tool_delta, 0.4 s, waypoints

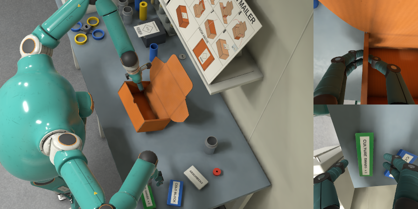R 18 1597 613, -1 100 0, 96 1 29, 83, tips 0 -51 145, 12 49 146, -12 49 146. L -18 1593 1096, 18 98 9, 41 1 -91, 3, tips 0 10 145, 12 -11 146, -12 -10 146. Base. Camera 1662, 3 85 53, 100 -4 0

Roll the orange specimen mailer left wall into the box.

R500501500500500500501t500500500i500500500m500500500 L489513513501545496497t500475486i500520491m500520490 B500500500
